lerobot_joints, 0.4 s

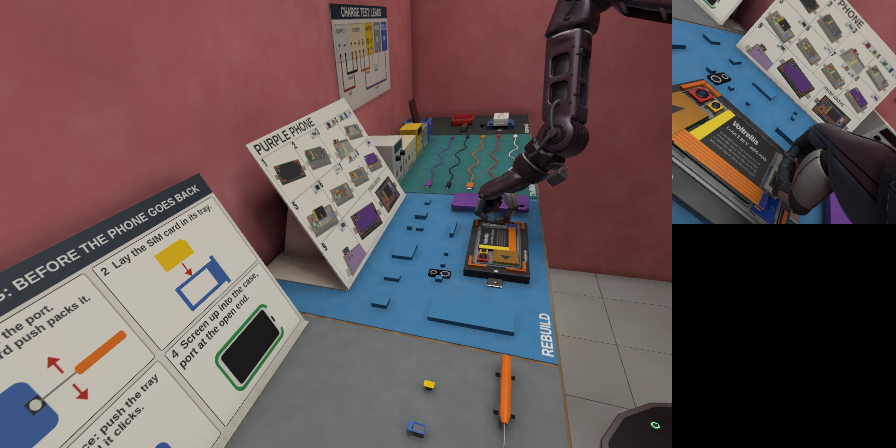R joints 22 113 -86 128 5 -47 140, 205 -499 826, 2 -1 -100, 49 -87 2, 0, tips 14 34 90, 16 41 91, 5 38 53, -8 36 47, -19 35 43. Torso joints 637. Base. Camera 828 -134 1201, -49 -75 -45, -79 60 -12
{"j1.pos": 21.5, "j2.pos": 113.4, "j3.pos": -86.4, "j4.pos": 128.3, "j5.pos": 4.9, "j6.pos": -47.4, "j7.pos": 140.5, "grip.pos": 0, "thumb_x.pos": 14.2, "thumb_y.pos": 34.2, "thumb_z.pos": 89.8, "index_x.pos": 16.3, "index_y.pos": 41.4, "index_z.pos": 90.7, "middle_x.pos": 5.2, "middle_y.pos": 38.1, "middle_z.pos": 52.7, "ring_x.pos": -8.4, "ring_y.pos": 36.3, "ring_z.pos": 47.0, "little_x.pos": -18.6, "little_y.pos": 34.9, "little_z.pos": 42.7, "t1.pos": 637.1, "forward.pos": 0.0, "left.pos": 0.0, "turn_left.pos": 0.0}

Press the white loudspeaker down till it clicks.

{"j1.pos": 21.3, "j2.pos": 116.1, "j3.pos": -84.9, "j4.pos": 130.1, "j5.pos": 6.8, "j6.pos": -46.5, "j7.pos": 139.1, "grip.pos": 0, "thumb_x.pos": 19.2, "thumb_y.pos": 55.6, "thumb_z.pos": 72.8, "index_x.pos": 21.3, "index_y.pos": 22.3, "index_z.pos": 73.4, "middle_x.pos": 5.2, "middle_y.pos": 38.1, "middle_z.pos": 52.6, "ring_x.pos": -8.5, "ring_y.pos": 35.8, "ring_z.pos": 46.8, "little_x.pos": -18.4, "little_y.pos": 34.9, "little_z.pos": 42.8, "t1.pos": 637.2, "forward.pos": -0.1, "left.pos": 0.0, "turn_left.pos": 0.0}
